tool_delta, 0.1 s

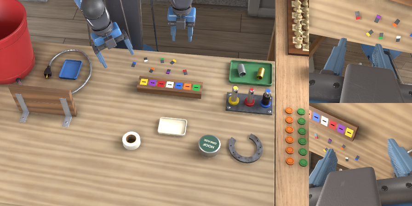R -191 1125 1097, 24 97 -5, -91 21 -37, 94. L 40 1152 1214, 0 100 0, -99 0 13, 49. Camera 1338, -4 79 62, 100 5 0

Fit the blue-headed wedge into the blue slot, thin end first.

R496497511508506485500 L493547521500500505491
